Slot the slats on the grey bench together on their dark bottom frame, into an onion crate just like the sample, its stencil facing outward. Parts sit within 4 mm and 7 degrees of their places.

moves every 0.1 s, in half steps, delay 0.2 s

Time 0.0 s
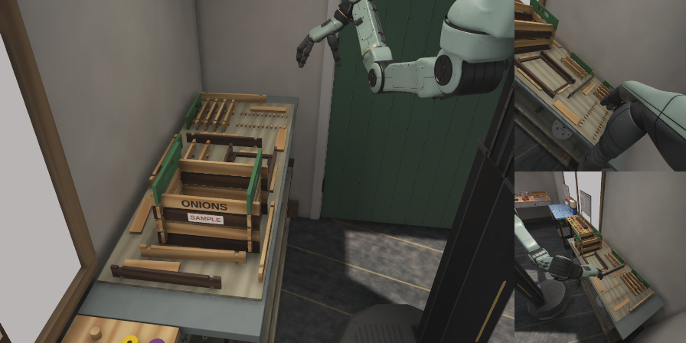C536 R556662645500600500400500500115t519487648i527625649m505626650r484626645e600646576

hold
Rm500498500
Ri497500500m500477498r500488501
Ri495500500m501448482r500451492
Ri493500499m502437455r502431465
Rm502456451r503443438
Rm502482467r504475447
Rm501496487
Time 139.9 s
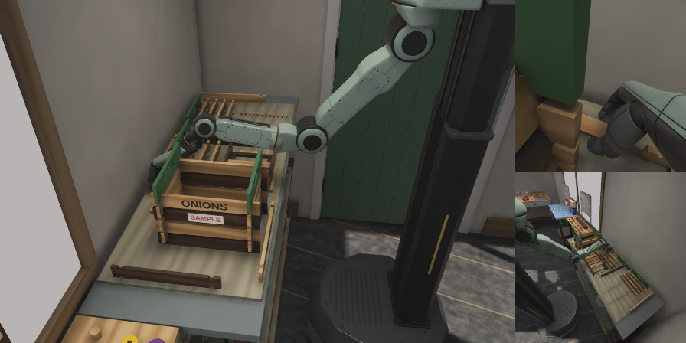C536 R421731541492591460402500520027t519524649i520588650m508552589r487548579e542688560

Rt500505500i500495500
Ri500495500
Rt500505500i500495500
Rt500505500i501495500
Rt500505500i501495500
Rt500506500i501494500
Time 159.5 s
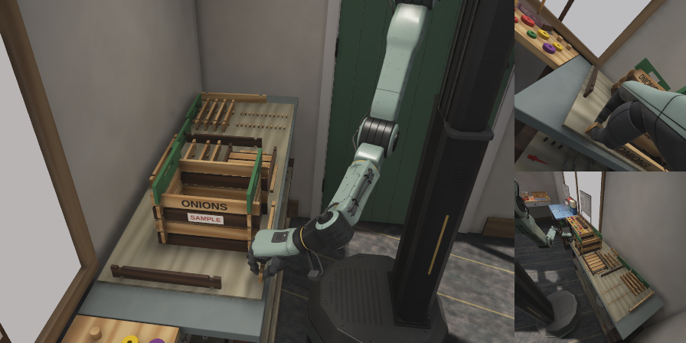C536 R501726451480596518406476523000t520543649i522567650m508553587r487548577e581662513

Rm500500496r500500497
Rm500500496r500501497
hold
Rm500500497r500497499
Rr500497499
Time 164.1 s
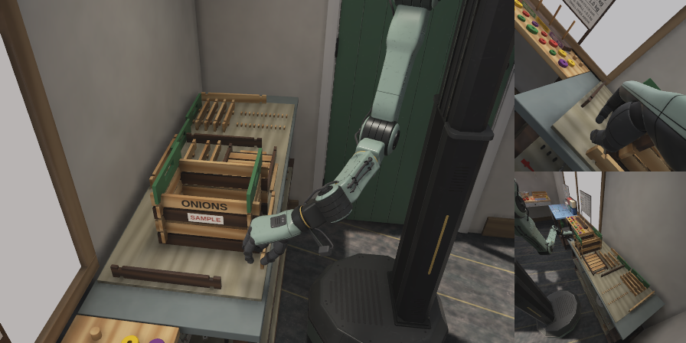C536 R497716450471595511405472487006t519538649i521574650m508553590r487548580e586668526

R437426458471482515500
R434416468466492514500
R431414482462500512500
R428418498461504507500
R429432517462508502500
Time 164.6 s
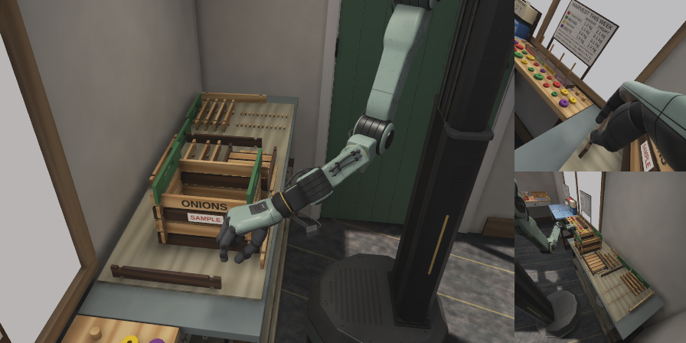C536 R480696438459590482411457484006t519538649i521574650m508553590r487548580e580667526

R430446532464512498500
R430466553467516491500
R430482570471518483500
R433494585476516475500
R436500593478514469500
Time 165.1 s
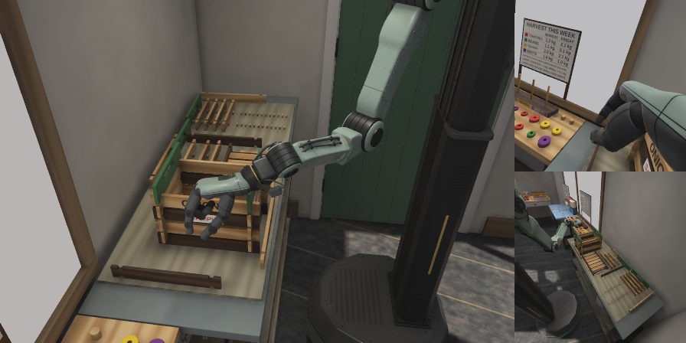C536 R460683448461583459408462509006t519538649i521574650m508553590r487548580e572666529

R441492594481508465500
R449478591482500466500
R455464590487494475500
R454454592494494485500
R455458597501496494500
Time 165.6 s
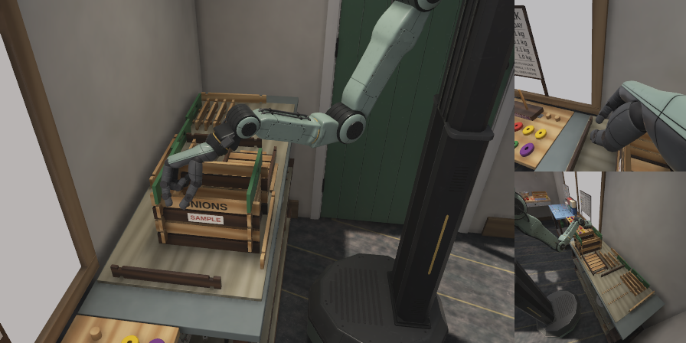C536 R446679472484582446402492517006t519538649i521574650m508553590r487548580e559662537

R456468601506498501500
R458478604508500504500
R461486605509502506500
R465496607512504506500
R467502608515504507500
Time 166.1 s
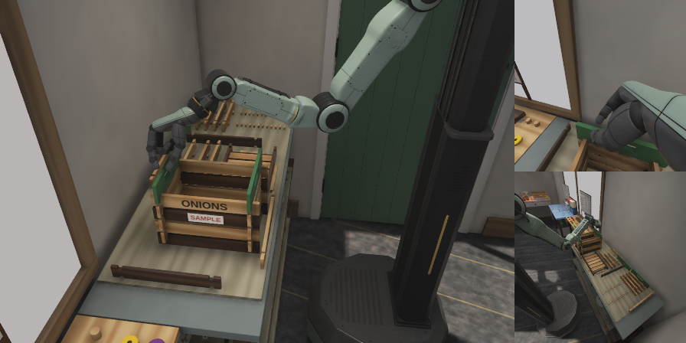C536 R434671501485585449402491515006t519538649i521574650m508553590r487548580e551659547

R472508607516504509500
R475514607516506509500
R479520610516506506500
R483524609516504506500
R486526607516504506500
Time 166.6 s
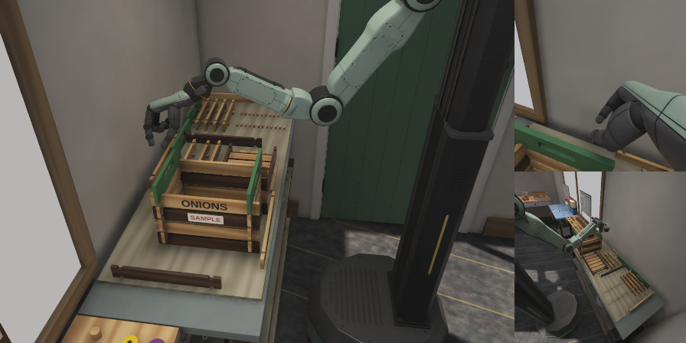C536 R426674531477590462403483517006t519538649i521574650m508553590r487548580e549659556

R489530607518506505500
R495532608518506505500
R499532608518504505500
R503532607518504505500
R505532606518506505500
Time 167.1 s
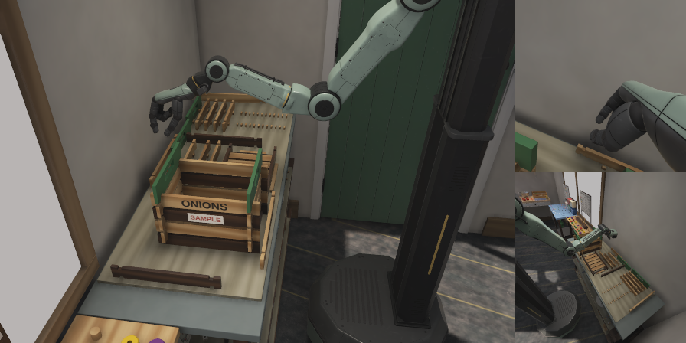C536 R423682562472593478405475517006t519538649i521574650m508553590r487548580e551660565

R511532607519506504500
R515532606518506502500
R518532604518506502500
R521534605518506502500
R526534604519506499500
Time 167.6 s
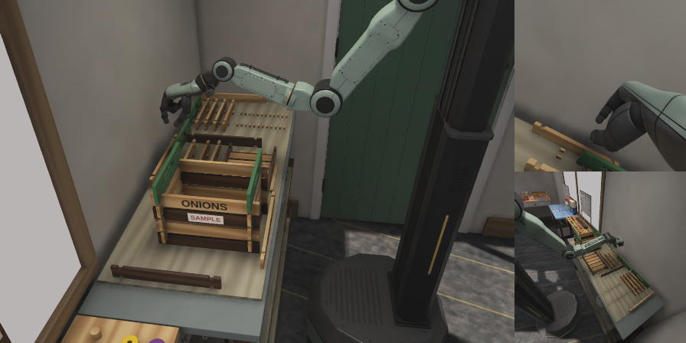C536 R425691593468595495406470517006t519538649i521574650m508553590r487548580e554661573

R530532603519506499500
R533532601519506499500
R533530594518504497500
R523516557512502499500
R508504519
